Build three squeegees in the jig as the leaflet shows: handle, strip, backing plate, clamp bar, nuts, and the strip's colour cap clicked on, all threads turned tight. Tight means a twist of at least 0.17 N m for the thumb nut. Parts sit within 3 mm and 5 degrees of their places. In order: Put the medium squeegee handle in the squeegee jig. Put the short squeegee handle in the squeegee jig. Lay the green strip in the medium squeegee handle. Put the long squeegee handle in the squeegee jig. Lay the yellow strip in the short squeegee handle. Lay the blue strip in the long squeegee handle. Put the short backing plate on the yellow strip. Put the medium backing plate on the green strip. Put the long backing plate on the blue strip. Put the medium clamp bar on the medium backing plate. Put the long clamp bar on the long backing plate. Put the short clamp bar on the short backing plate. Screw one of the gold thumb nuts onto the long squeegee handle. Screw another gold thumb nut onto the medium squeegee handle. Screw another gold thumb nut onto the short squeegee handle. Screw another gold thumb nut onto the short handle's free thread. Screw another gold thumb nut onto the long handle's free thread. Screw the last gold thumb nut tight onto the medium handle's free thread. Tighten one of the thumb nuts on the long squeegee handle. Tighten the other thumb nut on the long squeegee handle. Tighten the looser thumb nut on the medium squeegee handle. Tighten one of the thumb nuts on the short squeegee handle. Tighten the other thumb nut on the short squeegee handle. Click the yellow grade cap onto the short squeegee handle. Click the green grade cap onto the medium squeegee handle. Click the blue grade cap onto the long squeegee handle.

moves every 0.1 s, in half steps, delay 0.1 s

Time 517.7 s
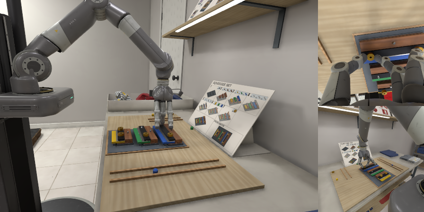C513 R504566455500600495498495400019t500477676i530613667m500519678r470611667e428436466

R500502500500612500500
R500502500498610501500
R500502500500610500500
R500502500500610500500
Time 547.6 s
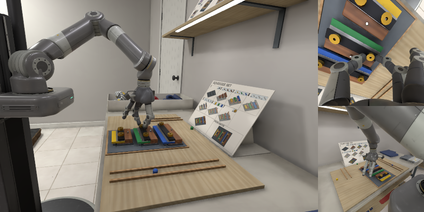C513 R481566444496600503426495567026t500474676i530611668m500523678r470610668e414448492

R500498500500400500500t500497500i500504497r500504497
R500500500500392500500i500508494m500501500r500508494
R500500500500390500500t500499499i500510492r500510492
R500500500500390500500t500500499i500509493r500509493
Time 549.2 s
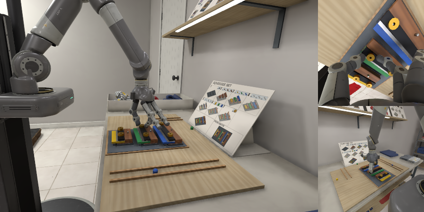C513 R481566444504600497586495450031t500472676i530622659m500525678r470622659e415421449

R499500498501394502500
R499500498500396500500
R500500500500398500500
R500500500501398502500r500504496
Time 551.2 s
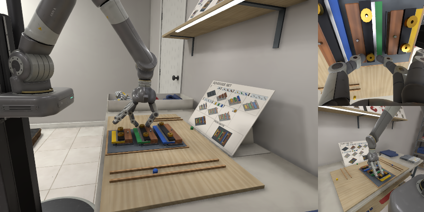C513 R481566444495600499401495487031t500472676i530622659m500525678r470622659e425423415

Rt500504500i500503498m500495500r500503498
hold
Rt500504500
Rt500504500m500495500
Rt500504500m500495500
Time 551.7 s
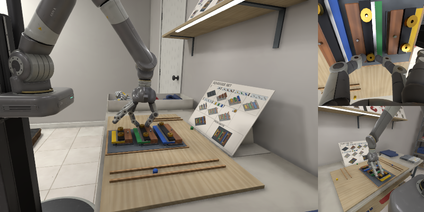C513 R481566444495600499401495488023t500475676i530624657m500521678r470624657e425423415

Rt500499500m500499500
Rt500502499i500497502m500496498r500497502
Ri500494505r500493506
Rt500504499i500494505m500495498
R500500500i500495504r500495505
Ri500494505r500493505
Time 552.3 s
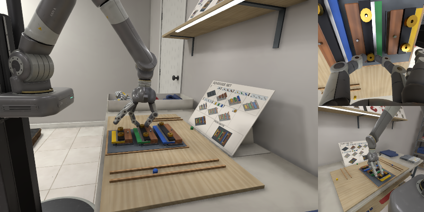C513 R481566444495600499401495488020t500476675i530619661m500520678r470619662e425423415

Ri500494504r500495504
Ri500494504r500498502
R500500500500510500500i500496503r500497502
R500500500500552500500r500499501
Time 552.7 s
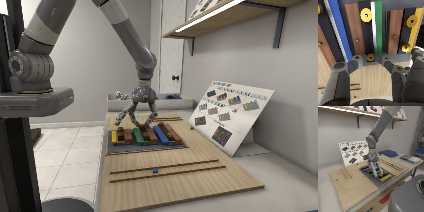C513 R481566444495600499401495489020t500477675i530612666m500520678r470615665e425423415

R500500500500594500500
R498500501501610502500
R498500501501610502500r500503498
R499500498500610500500
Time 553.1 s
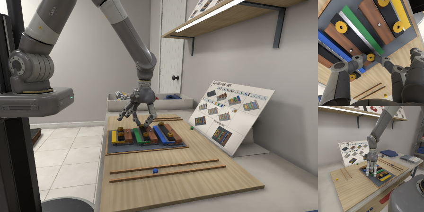C513 R481566444496600503417495555019t500477675i530611668m500519678r470614666e424422418

R497500500500612500500
R498500501500610500500
R500500500500606500500
R498500501500606500500
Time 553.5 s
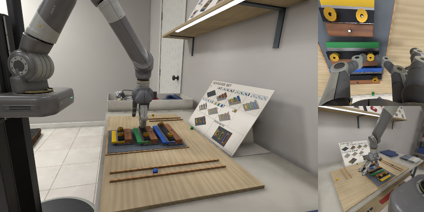C513 R481566444499600505487495599019t500477676i530611668m500519678r470615665e422421424

R498500501500606500500
R498500501500602500500
R498500501500602500500
R498500501500602500500e489498543
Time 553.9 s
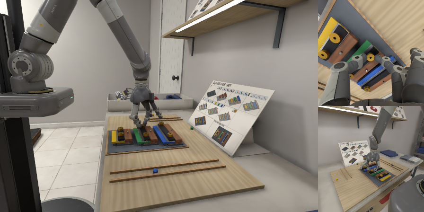C513 R481566444503600504563495578019t500477676i530611668m500519678r470615665e419419431

R500500500500600500500
R498500501500600500500
R498500501500604500500
R500500500498606501500
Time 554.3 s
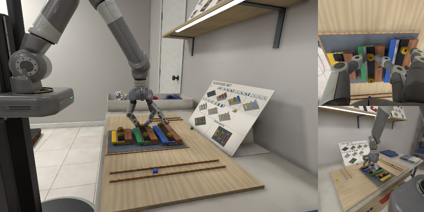C513 R481566444505600501599495510019t500477676i530611668m500520678r470615665e417419439

R500500500498606501500
R500500500500606500500
R500500500500608500500
R500500500500610500500
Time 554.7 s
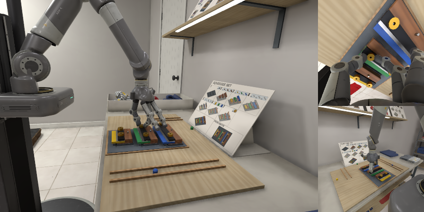C513 R481566444503600497574495433019t500477676i530611668m500520678r470615665e416421449

R501500502500612500500
R500500500500610500500
R500500500498610501500
R500500500498610501500e498528558
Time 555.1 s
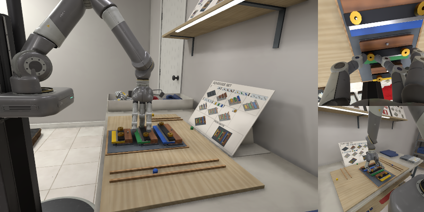C513 R481566444499600495497495400019t500477676i530611668m500520678r470615665e415424459

R500502500499612498500
R500502500499612498500
R500500500500610500500
R500500500500610500500
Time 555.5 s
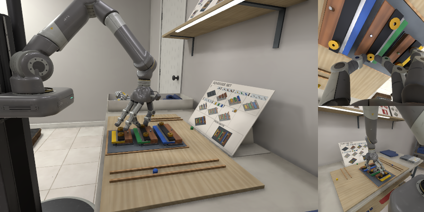C513 R481566444496600497422495438019t500477676i530611668m500520678r470615665e415431471

R500500500500610500500
R500500500500610500500
R499502498500610500500
R499502498500610500500
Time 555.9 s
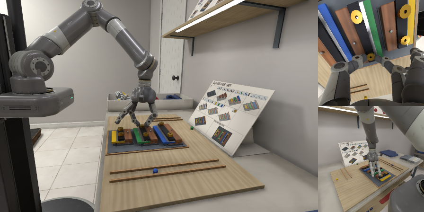C513 R481566444495600501402495519019t500477676i530611668m500519678r470615665e415439482

R500500500500610500500
R500500500500594500500
R500500500500548500500
R499500498500512500500
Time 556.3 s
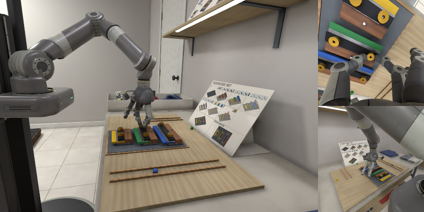C513 R481566444497600504440495580019t500477676i530611668m500519678r470615665e414449493

R499500498
hold
Rt500502500m500498500r500501499
Rt500501500m500499500r500501500
Rt500499500m500501500
Rt500497500m500503500r500501499
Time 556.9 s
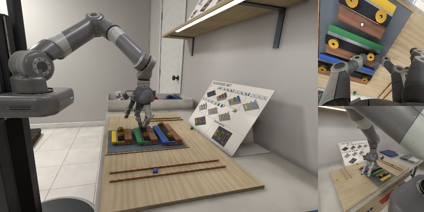C513 R481566444497600504441495581020t500477676i530611668m500520678r470614666e414449493

Rt500496500m500504500
Rr500499501
Ri500504497m500503500r500503498
Ri500509494r500506495
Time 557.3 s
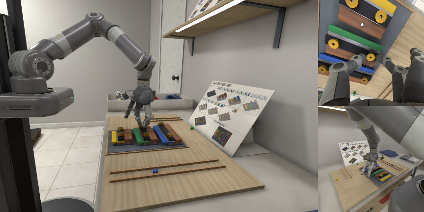C513 R481566444497600504441495581026t500473676i530611668m500523678r470615665e414449493

Ri500510492m500502500r500507494
Ri500508493r500505495
Ri500505496
Ri500508493r500505496
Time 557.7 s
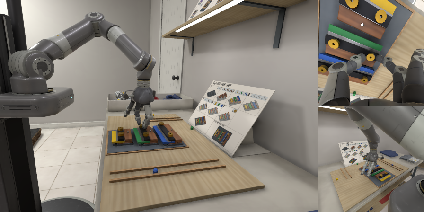C513 R481566444497600504441495581029t500472676i530618663m500525678r470619662e414449493

hold
R500496500i500504496
R500486500r500505496
R500476500e491498504
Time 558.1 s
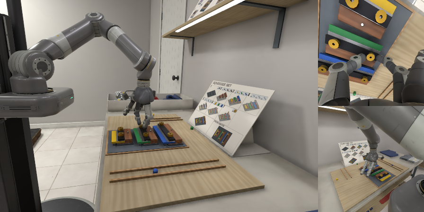C513 R481566444497600504441495581030t500472676i530625657m500526678r470622660e414449493

R500472500r500502498e490502507
R500478500e493504507
Re497502502
hold
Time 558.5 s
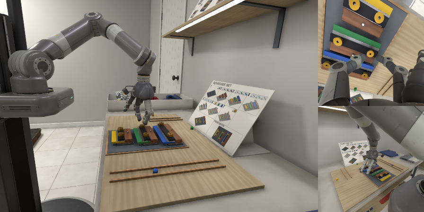C513 R481561444497600504441495581030t500472676i530625657m500526678r470624657e411449495

R500500500
hold
Rt500498501i500499501m500502501r500499501
Rt500485505i500492506m500515504r500493506
Rt500462506i500481514m500534505r500481513
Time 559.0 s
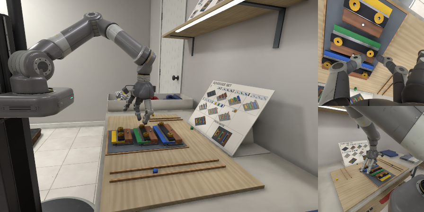C513 R481560444497600504441495581032t500472676i530624657m500527679r470624658e411449494

Rt500448502i500472518m500554501r500472518
Rt500452497i500474515m500550496r500473515
Rt500468495i500482509
Rt500483495m500514496
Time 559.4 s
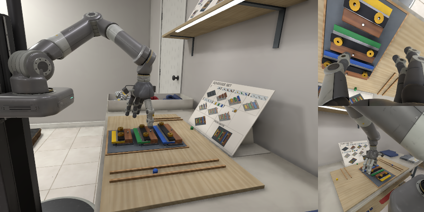C513 R481560444497600504441495581138t500421680i530596676m500582681r470595676e411449494

Rt500490496
hold
R500496500500498500500t500502498i500492500m500494499r500493500
R500484500500492500500t500510499i500487500m500489499r500488500e496498501
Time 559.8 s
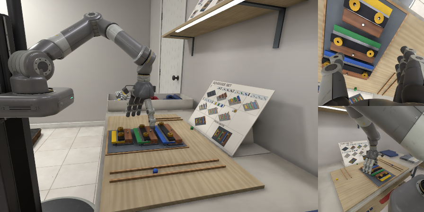C513 R481560444497600504441495581152t500409676i530590678m500590678r470590678e411449494

R500480500500476500500t500511500i500488500m500489500r500489500e494502505
R500488500500448500500t500510500i500488500m500489500r500489500e497490492
R500496500500422500500t500507500i500488500m500488500r500489500
R500500500500406500500t500506500i500488500m500488500r500489500
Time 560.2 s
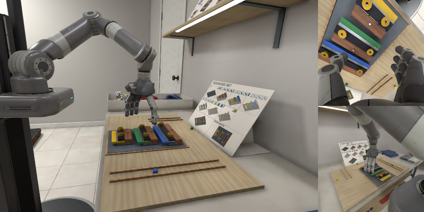C513 R481557444496600503420495560130t500422676i530574678m500575678r470575678e410448494

R500500500500398500500t500506499i500488500m500488500r500489500
R501500502500394500500t500507499i500488500m500488500r500489500
R500498500500396497500t500508499i500488500m500488500r500489500
R500498500500396497500t500509500i500488500m500488500r500489500
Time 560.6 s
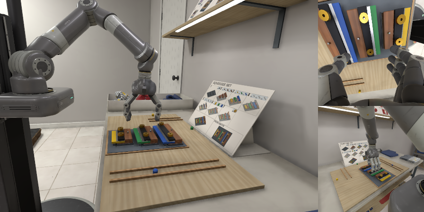C513 R481557444495600500401495485108t500429676i530559678m500560678r470561678e410437484

R498500501500394500500t500510500i500488500m500488500r500489500
R498500501500396500500t500510500i500488500m500488500r500488500e500458438
R500500500502396499500t500511500i500488500m500488500r500488500
R499498498502396499500t500511500i500488500m500488500r500488500
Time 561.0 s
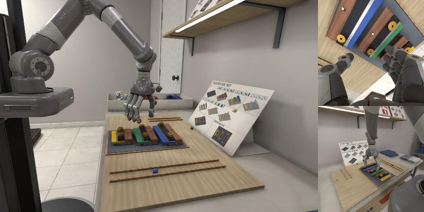C513 R481557444498600497444496418083t500439676i530545678m500546678r470548678e409428472

R500500500502396499500t500511500i500488500m500488500r500488500
R500500500502396499500t500511500i500488500m500488500r500488500
R499498498500394500500t500512500i500494500m500489500r500487500
R499498498500394500500t500512500i500495500m500495500r500494500
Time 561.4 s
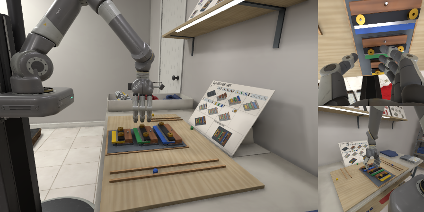C513 R481557444500600498522497402057t500451676i530531678m500532678r470534678e409421459

R500500500500396500500t500512500i500496500m500496500r500494500
R500500500502396499500t500512500
R500500500503396500500t500512500
R499500498501394502500t500506498i500496499m500496499r500496499
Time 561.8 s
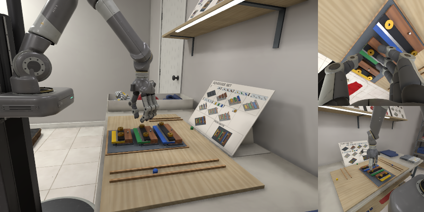C513 R481557444502600499586498449038t500465676i530526678m500526678r470526678e410418450

R500500500500394500500t500502500i500499500m500499500r500500499
R500500500500394500500t500505498i500498499m500498499r500498499
R499500498500396500500t500513497i500495499m500494499r500494499
R500500500500396500500t500499500i500501500m500501500r500501500
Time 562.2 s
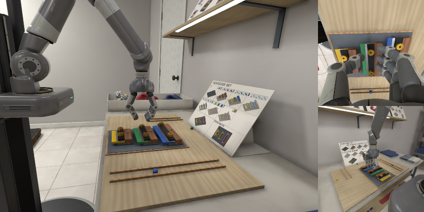C513 R481557444502600501596498528030t500471675i530524677m500524678r470524677e411417442

R500500500500394500500t500499502i500503501
R500498500498394501500t500496502i500504501m500504501r500504501
R500500500498394501500e505502486
R500500500500394500500
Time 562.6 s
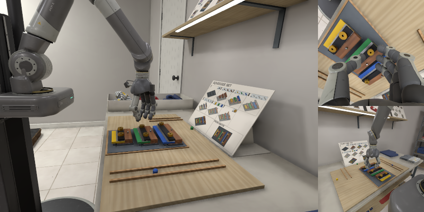C513 R481557444500600501545499589030t500472676i530525678m500525678r470525678e412416436

R500500500500396500500
R500500497500396500500
R500500500500394500500
R500500500499394498500
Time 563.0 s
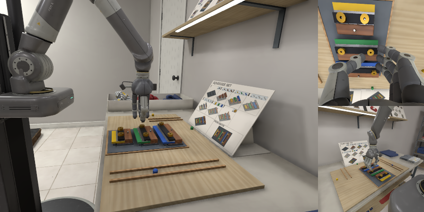C513 R481557444499600501465499594030t500472676i530526678m500525678r470526678e414417432

R500500500499394498500
R500500500500394500500
R500500500500408500500
R500500500502438499500
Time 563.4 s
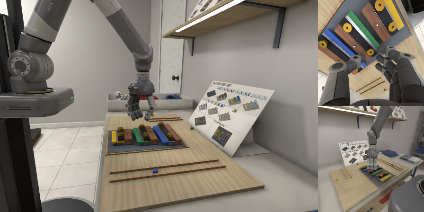C513 R481557444499600500408499540030t500472676i530526678m500525678r470526678e415417428

R500500500502462499500
R500500500500472500500
R500500500500474500500
R500500500500474500500e504502482
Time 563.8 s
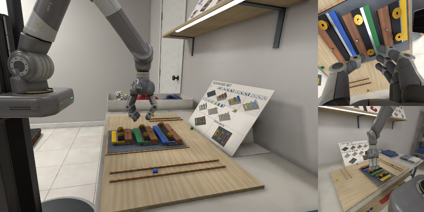C513 R481557444500600501400500510030t500472676i530526678m500525678r470526678e415417425

R500506500500476500500e511506467
R500518500500482500500
R500522500500490500500e518510484
R498514501
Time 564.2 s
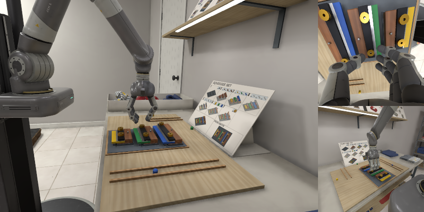C513 R481560444499600500400499493030t500472676i530526678m500525678r470526678e417418421

hold
hold
hold
hold
hold
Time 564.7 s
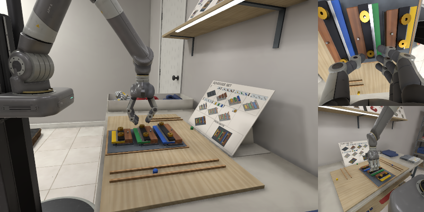C513 R481561444500600500400500493030t500472676i530526678m500525678r470526678e419419419

hold
R502510499499498498500
R502522499e517510493
R502526499e521512488
R502522499e517512490
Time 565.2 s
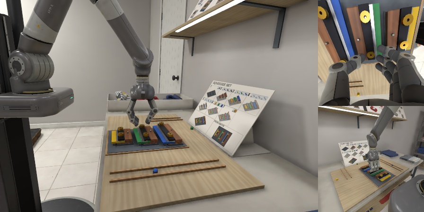C513 R481563444500600500400500492030t500472676i530526678m500525678r470526678e420420419

R500512500
R498504501
hold
hold
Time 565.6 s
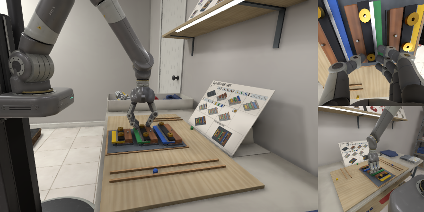C513 R481566444500600500400500492030t500472676i530526678m500525678r470526678e423422418

Rt500504500i500496500m500496500r500496500
Rt500505500i500495500m500495500r500495500
Rt500505500i500495500m500495500r500495500
Rt500505500i500495500m500495500r500495500
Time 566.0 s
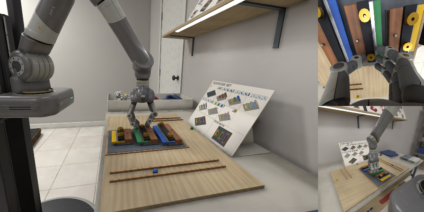C513 R481566444500600500400500492023t500475676i530522678m500522678r470522678e423422418

Rt500505500i500495500m500495500r500495500
Rt500499500i500495500m500500499r500495500
Rt500499500i500495500m500500499r500495500
Ri500495500r500495500
